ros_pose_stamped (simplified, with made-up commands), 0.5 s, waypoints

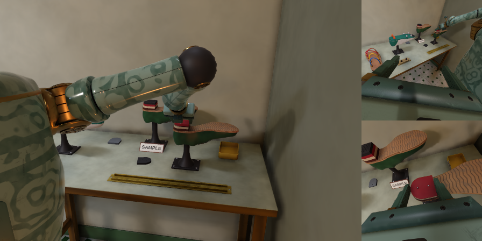R 259 -708 205, 52 -53 -67, -71 -70 -1, 60. L 405 96 346, 6 -94 -33, -100 -4 -7, 110. Base. Camera -555 -99 576, 75 -56 -34, -59 -81 2
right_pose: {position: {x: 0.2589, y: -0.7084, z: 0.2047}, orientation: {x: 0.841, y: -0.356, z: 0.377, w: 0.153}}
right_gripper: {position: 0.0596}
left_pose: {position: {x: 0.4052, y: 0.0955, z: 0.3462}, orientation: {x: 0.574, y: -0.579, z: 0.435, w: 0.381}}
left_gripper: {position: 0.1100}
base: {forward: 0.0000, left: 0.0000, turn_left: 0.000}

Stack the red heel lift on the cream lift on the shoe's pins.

right_pose: {position: {x: 0.2585, y: -0.7077, z: 0.1999}, orientation: {x: 0.839, y: -0.362, z: 0.376, w: 0.156}}
right_gripper: {position: 0.0503}
left_pose: {position: {x: 0.4051, y: 0.0957, z: 0.3459}, orientation: {x: 0.574, y: -0.580, z: 0.435, w: 0.381}}
base: {forward: 0.0002, left: 0.0002, turn_left: 0.001}
